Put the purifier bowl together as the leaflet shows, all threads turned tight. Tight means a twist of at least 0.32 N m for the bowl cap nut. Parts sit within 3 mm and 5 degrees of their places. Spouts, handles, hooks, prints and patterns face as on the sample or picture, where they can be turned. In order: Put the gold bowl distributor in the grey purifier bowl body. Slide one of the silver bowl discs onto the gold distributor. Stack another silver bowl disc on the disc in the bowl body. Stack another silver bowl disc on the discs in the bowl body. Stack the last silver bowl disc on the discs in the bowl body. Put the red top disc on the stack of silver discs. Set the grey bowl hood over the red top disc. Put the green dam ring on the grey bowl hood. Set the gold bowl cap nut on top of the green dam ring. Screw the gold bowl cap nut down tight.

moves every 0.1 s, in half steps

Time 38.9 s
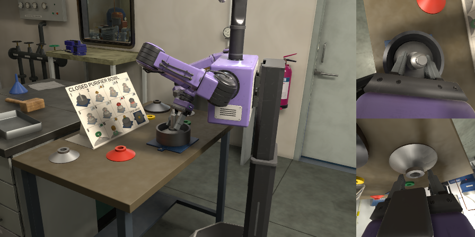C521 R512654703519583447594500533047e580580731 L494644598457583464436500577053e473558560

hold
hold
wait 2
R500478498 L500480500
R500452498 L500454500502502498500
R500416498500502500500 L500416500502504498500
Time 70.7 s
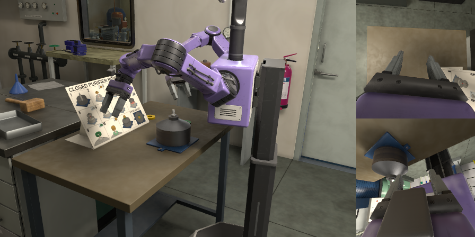C521 R507620640533581452582501558071e550553719 L432612549463583458424500565062e490548500

R532544622504490500500
R525556599504492500500
R516568575504492500500
R510582549504492500500
R507590526
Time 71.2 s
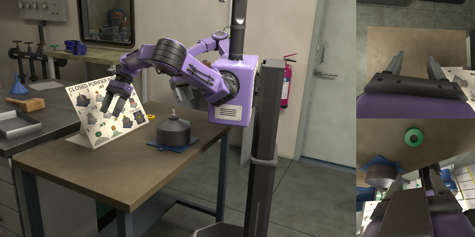C521 R512631659535582455578501562071e560560726 L432612549463583458424500565062e490547500

R503586512504494502500
R502570504
R500548502
hold
hold
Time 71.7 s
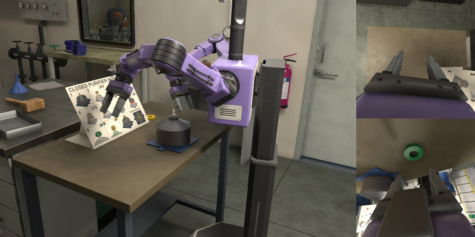C521 R512644660536583457577500564071e556563726 L432612549463583458424500565062e490547500

hold
hold
hold
R504524500
R506546498
R506570498
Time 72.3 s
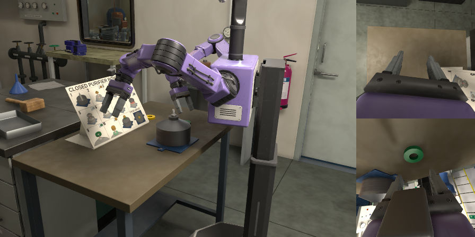C521 R512647660536583457577500564071e555564726 L432612549463583458424500565062e490547500

R504580498
R504576498
R502562500
R502540500
hold
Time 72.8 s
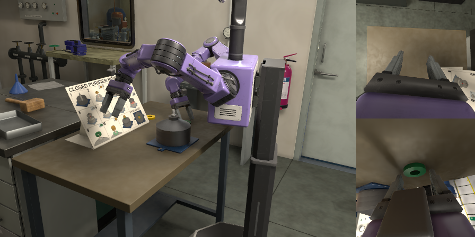C521 R513660660536583457577500564071e550569725 L432612549463583458424500565062e490547500

R500510500
hold
hold
hold
R500502500500500500460
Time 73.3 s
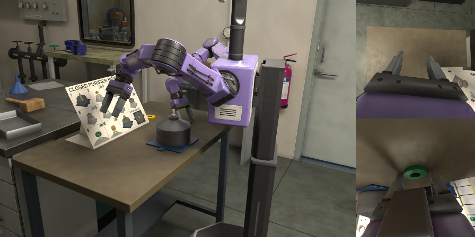C521 R513661660536583457577500564066e550569725 L432612549463583458424500565062e490547500

R500502500500500500460
R500502500500500500468
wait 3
R502480500500494500500
R502454500500488500500
R500420500500480500500e508456490
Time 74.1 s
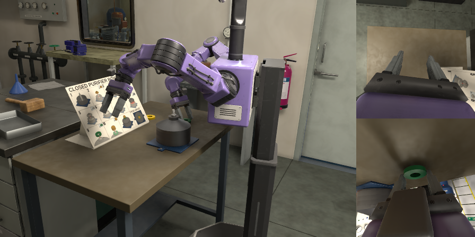C521 R513657660537583458575500567056e550568725 L432612549463583458424500565062e490547500

R500396498500476498500
R498386490500478498500
R493388480500484498500
R486402463500492498500
R477414445500500500500
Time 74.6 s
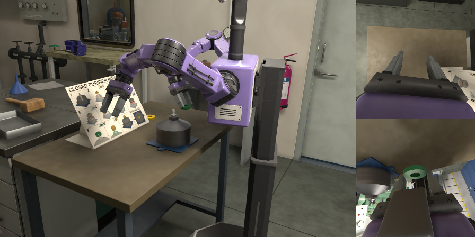C521 R512635656542583463566500575056e552558723 L432612549463583458424500565062e490547500

R468428420500508500500
R459434402500516500500
R454438386498522500500
R452438375498526500500e440466449
R450436371498526500500e439464441
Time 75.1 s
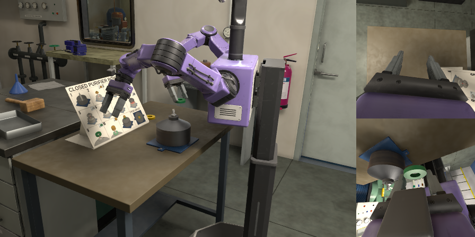C521 R503622636538583459574499567056e542552715 L432612549463583458424500565062e490547500

R452436369498526500500e439464435
R459442366498522500500e439468429
R467452362498518500500e438472423
R479468361498508500500e434478417
R489484367498500502500e434488415
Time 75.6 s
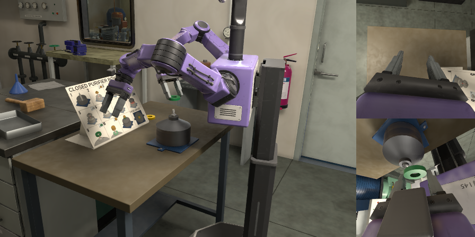C521 R496612610533583455581499558056e529545701 L432612549463583458424500565062e490547500

R495508392498492502500e442498425
R500528422498488500500
R500540456498490500500
R501540480498492500500
R500530494
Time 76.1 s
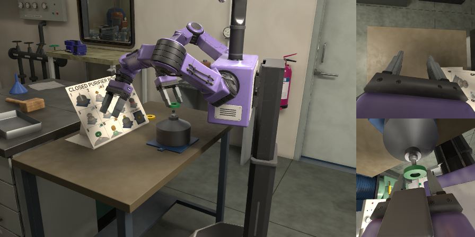C521 R496616598536583457578499563056e520547689 L432612548463583458424500565062e490547500

hold
hold
R500504500
hold
hold
R500516502
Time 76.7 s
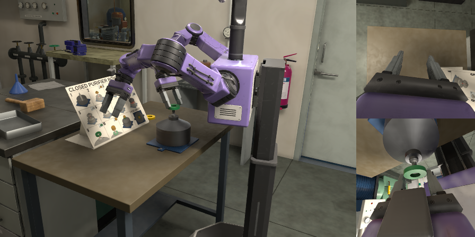C521 R496618597536583457577500564056e519548689 L432612549463583458424500565062e490547500

R502530504
R502540504
R500542502
R500536500
R500528500
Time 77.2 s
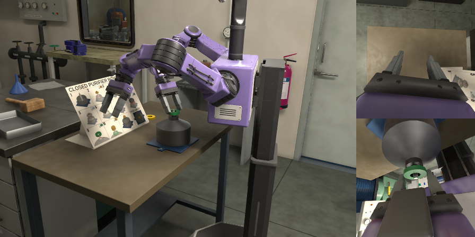C521 R496625598536583457577500564056e517551689 L432612549463583458424500565062e490547500

R500524500
R502520502
R500516502
Re500496496
hold
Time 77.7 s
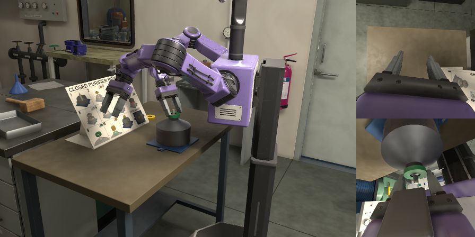C521 R496628598536583457577500564056e516552689 L432612549463583458424500565062e490547500

hold
hold
hold
R500502500500500500500
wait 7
R500502500500500500515
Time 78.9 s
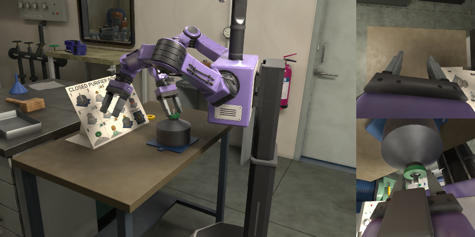C521 R496628598536583457577500564056e516551689 L432612549463583458424500565062e490547500

hold
hold
hold
R500498500
R500480500504504502500
R498460504506506504500
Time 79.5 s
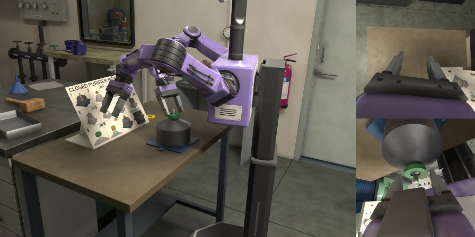C521 R496626598535583457578500563071e516551688 L432612549463583458424500565062e490547500

R491454520508510504500
R480462541508512506500
R462482574510514506500
R449500604512516509500e542482542
R440512623514516509500
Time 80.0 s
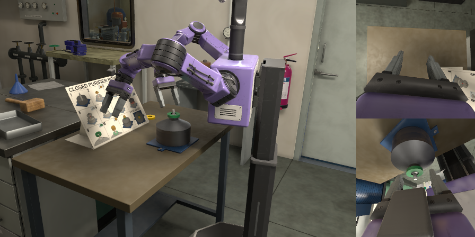C521 R490621610527587460583500556071e523546693 L432612548463583458424500565062e490547500

R437518633514514509500
R439520639514512509500
R443520643514510509500
R447518646514508507500e536500536
R449516648516506507500
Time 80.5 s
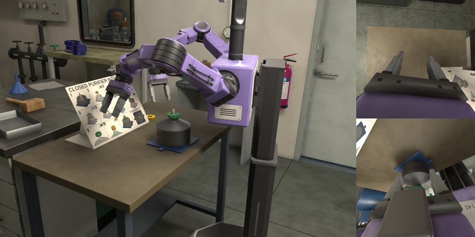C521 R478624637519592465587500549071e531546703 L432612549463583458424500565062e490547500

R453512648516502507500
R455510650516500507500 L500502500
R459510650514498509500
R459510650514496509500
R455512650516494509500
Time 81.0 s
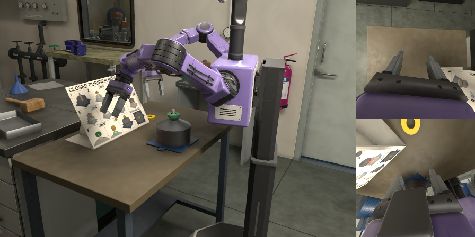C521 R470626663515595473587501549071e536548709 L432612549463583458424500565062e490547500

R449514648518492509500e498506504
R439516643518490509500e482510495
R429520637519488511500e469516486
R416526622519488511500
R409534606519486513500
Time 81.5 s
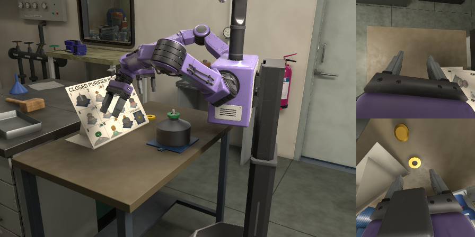C521 R456629693509599485584500555071e533551708 L432612549463583458424500565062e490548500

R406544587519486513500
R410554570521486515500
R434566547519486513500
R459572528517488513500
R481566513511490511500
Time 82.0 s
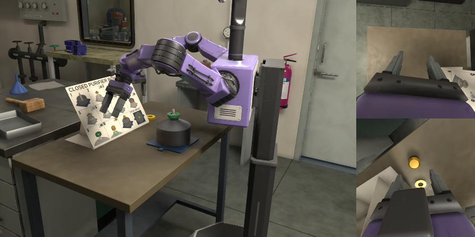C521 R443639704503600497579500561071e522560704 L432612549463583458424500565062e490548500

R492552504
R498532500
hold
R498508500
hold
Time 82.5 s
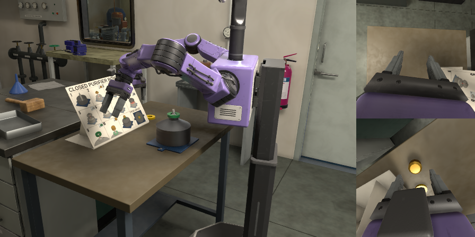C521 R442645705500600500577500563071e522562704 L432612549463583458424500565062e490548500

hold
hold
R500522500502500500490
R498544498
R498566498
R498578500
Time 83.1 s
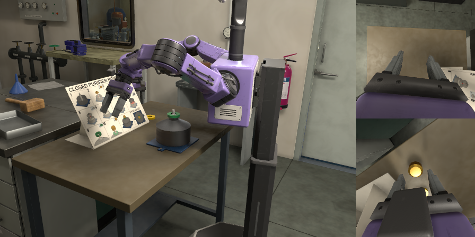C521 R442650705500600501577500563061e520565704 L432612549463583458424500565062e490548500

R500574500
R500560500
R500538500500500500500
hold
hold
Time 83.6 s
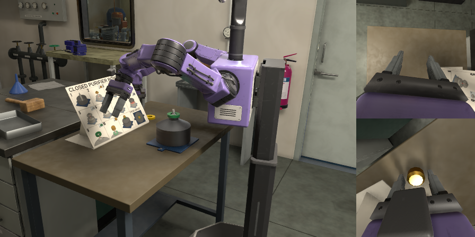C521 R442661705500600501577500564061e518571704 L432612549463583458424500565062e490548500

hold
hold
R500504500500500500463
hold
R500502500
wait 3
R502480500500498500500e502480498
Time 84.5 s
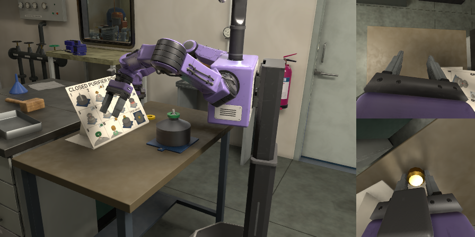C521 R442661705500600501577500564046e518571703 L432612549463583458424500565062e490548500

R500454500500496500500
R500416500500492500500
R502388498500488500500
R510380496500484500500
R520384491500482500500
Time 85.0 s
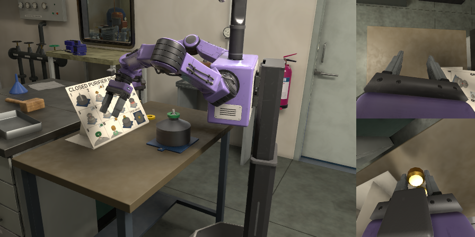C521 R442648705500600501574500567046e521562704 L432612549463583458424500565062e490547500

R543404482500480500500
R564424471500478500500
R590446462500474500500e581436530
R609462451498472500500
R615474442498470498500
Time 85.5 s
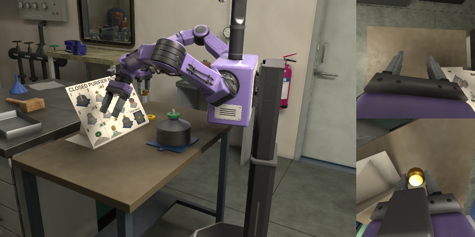C521 R455631699499600501562500579046e534550709 L432612549463583458424500565062e490547500

R612478429498468498500
R600476417500466498500
R585468402500464498500
R568458387500462498500
R552452376500460500500
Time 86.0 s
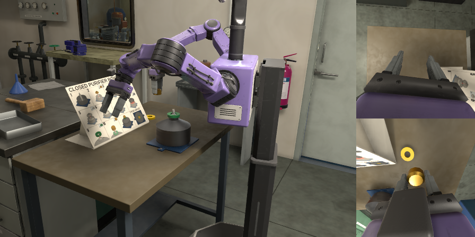C521 R473625683500600500542500591046e547543712 L432612549463583458424500565062e490547500

R536448370500460500500e498460466
R527446367498458500500e484460455
R521446363498458498500
R521452361498458498500
R523460357500458500500
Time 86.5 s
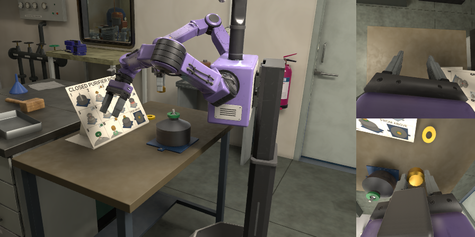C521 R478616660500600500518500598046e544536704 L432612549463583458424500565062e490547500

R527470357500460500500
R531482355498460500500
R535492356498462500500
R541504356498462500500e454486428
R545512358498464500500e454488422
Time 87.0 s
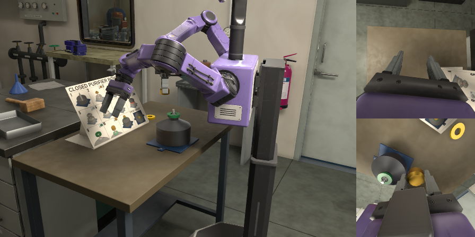C521 R485611630500600501489499599046e536532691 L432612549463583458424500565062e490547500

R549518358498468500500e454492416
R549522362498470500500e454498414
R544522376498474500500e460502418
R537522396498478500500
R526524429
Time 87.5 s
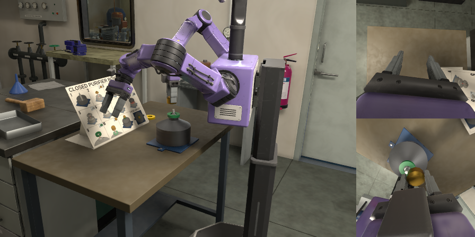C521 R493615604500600501470499595046e527531675 L432612548463583458424500565062e490547500

R516524461
R507520484
hold
R502506498
hold
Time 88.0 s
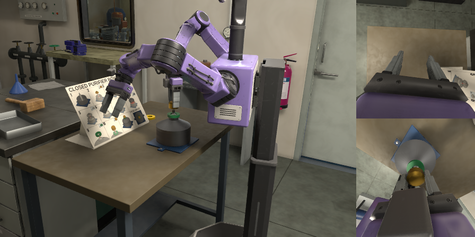C521 R495618600500600500467500594046e525532671 L432612549463583458424500565062e490547500

hold
hold
R500510500
R500522500
R500530500
